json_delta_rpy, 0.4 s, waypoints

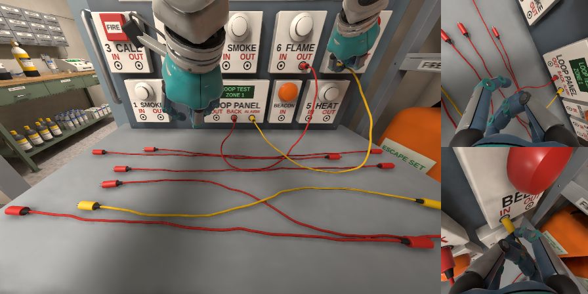R 612 -330 224, 62 -53 -59, -79 -38 -48, 0, tips 0 24 80, 8 0 124, 0 -5 97, -8 0 124. L 440 56 149, 60 21 -77, 72 27 63, 0, tips 0 -24 79, 16 0 123, 0 5 96, -17 0 124. Base. Head 0 32. Camera 166 0 246, 85 0 -53, 0 -100 0

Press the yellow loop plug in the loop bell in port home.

{"right": {"position": {"x": 3.1, "y": -1.6, "z": 0.3}, "thumb": {"thumb_x": 0.0, "thumb_y": -1.0, "thumb_z": 4.0}, "index": {"index_x": -9.9, "index_y": 0.0, "index_z": -6.1}, "middle": {"middle_x": 0.0, "middle_y": -6.2, "middle_z": -9.9}, "ring": {"ring_x": 8.2, "ring_y": 0.0, "ring_z": -5.2}}, "left": {"thumb": {"thumb_x": 0.0, "thumb_y": 0.9, "thumb_z": 4.2}, "index": {"index_x": 0.1, "index_y": 0.0, "index_z": 0.0}, "middle": {"middle_x": 0.0, "middle_y": 6.4, "middle_z": -9.7}, "ring": {"ring_x": -0.1, "ring_y": 0.0, "ring_z": 0.0}}, "base": {"forward": -0.2, "left": 0.0, "turn_left": 0.0}}
